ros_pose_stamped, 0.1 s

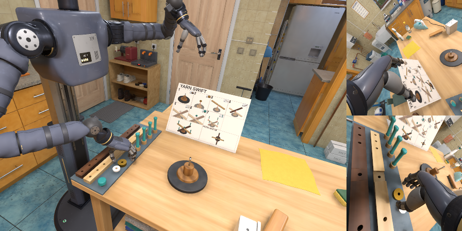R 335 -96 51, 0 0 -100, 64 77 0, 54, tips 15 12 124, 21 81 125, 4 82 125, -12 82 122, -27 84 109. L 477 262 479, 0 0 -100, -100 0 0, 96, tips 15 12 123, 21 -106 124, 4 -106 125, -13 -107 122, -28 -104 102. Base. Camera 752 -606 648, -31 81 -50, 91 40 8
right_pose: {position: {x: 0.3353, y: -0.0964, z: 0.0505}, orientation: {x: -0.339, y: -0.941, z: 0.000, w: 0.001}}
right_gripper: {position: 0.0539}
right_thumb: {thumb_x: 0.0148, thumb_y: 0.0124, thumb_z: 0.1242}
right_index: {index_x: 0.0210, index_y: 0.0809, index_z: 0.1254}
right_middle: {middle_x: 0.0041, middle_y: 0.0818, middle_z: 0.1252}
right_ring: {ring_x: -0.0124, ring_y: 0.0824, ring_z: 0.1217}
right_little: {little_x: -0.0271, little_y: 0.0837, little_z: 0.1091}
left_pose: {position: {x: 0.4770, y: 0.2624, z: 0.4789}, orientation: {x: 0.707, y: -0.707, z: 0.000, w: 0.000}}
left_gripper: {position: 0.0960}
left_thumb: {thumb_x: 0.0151, thumb_y: 0.0120, thumb_z: 0.1231}
left_index: {index_x: 0.0211, index_y: -0.1056, index_z: 0.1242}
left_middle: {middle_x: 0.0040, middle_y: -0.1062, middle_z: 0.1253}
left_ring: {ring_x: -0.0125, ring_y: -0.1069, ring_z: 0.1215}
left_little: {little_x: -0.0281, little_y: -0.1044, little_z: 0.1022}
base: {forward: 0.0000, left: 0.0000, turn_left: 0.000}

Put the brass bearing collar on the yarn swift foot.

right_pose: {position: {x: 0.3350, y: -0.0967, z: 0.0454}, orientation: {x: -0.339, y: -0.941, z: 0.000, w: 0.001}}
right_thumb: {thumb_x: 0.0150, thumb_y: 0.0120, thumb_z: 0.1242}
right_index: {index_x: 0.0209, index_y: 0.0808, index_z: 0.1255}
right_middle: {middle_x: 0.0041, middle_y: 0.0823, middle_z: 0.1253}
right_ring: {ring_x: -0.0125, ring_y: 0.0830, ring_z: 0.1217}
right_little: {little_x: -0.0271, little_y: 0.0842, little_z: 0.1090}
left_pose: {position: {x: 0.4771, y: 0.2624, z: 0.4788}, orientation: {x: 0.707, y: -0.707, z: 0.000, w: 0.000}}
